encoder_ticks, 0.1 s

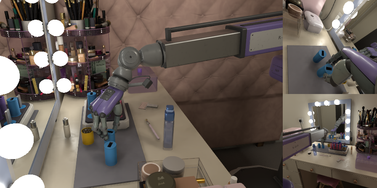R joints -6 84 233 26 -55 -46, 829 156 70, 0 0 -100, 74 67 0, 26, tips 15 26 122, 24 67 123, 7 66 122, -8 30 73, -17 31 64. Torso joints 612. Camera 816 745 447, -13 -91 -40, -99 14 0
1984,2998,233,2342,1421,1526,26,15,26,122,24,67,123,7,66,122,-8,30,73,-17,31,64,612

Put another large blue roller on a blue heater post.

1986,3024,230,2332,1400,1544,11,17,46,115,22,54,120,6,58,120,-8,29,69,-16,30,60,612
